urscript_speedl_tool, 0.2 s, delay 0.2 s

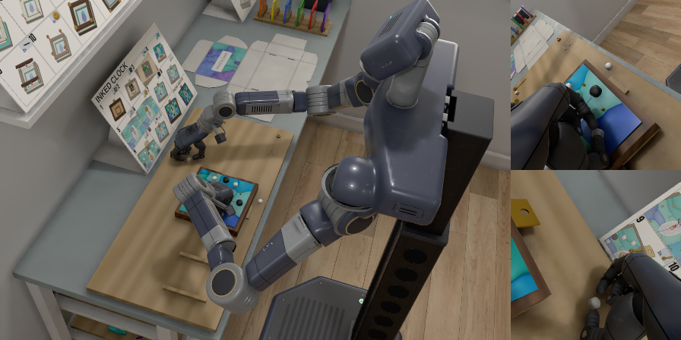R -132 1310 1220, 0 100 0, -98 0 -21, 12, tips 17 28 107, 17 66 108, 6 44 74, -10 41 66, -21 39 60. L -21 1275 983, 0 100 0, -54 0 -84, 3, tips 17 -34 106, 18 -57 108, 7 -45 63, -11 -43 56, -22 -42 51. Base. Camera 1330, 5 74 67, 100 -6 0

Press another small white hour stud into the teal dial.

speedl(in_tool([0.000, 0.000, 0.000, 0.00, 0.00, 0.00]), a=5) # right
rq_move(240) # right
set_thumb([0.000, 0.025, 0.000]) # right
set_index([0.001, -0.027, 0.002]) # right
set_middle([0.000, 0.000, 0.000]) # right
set_ring([0.000, 0.000, 0.000]) # right
set_little([0.000, 0.000, 0.000]) # right
speedl(in_tool([0.000, 0.000, 0.010, 0.00, 0.00, 0.00]), a=5) # left
rq_move(255) # left
set_thumb([0.000, -0.015, -0.005]) # left
set_index([0.005, 0.010, -0.010]) # left
set_middle([0.000, 0.000, 0.000]) # left
set_ring([0.000, 0.000, 0.000]) # left
set_little([0.000, 0.000, 0.000]) # left
set_base([0.000, 0.000, 0.00])
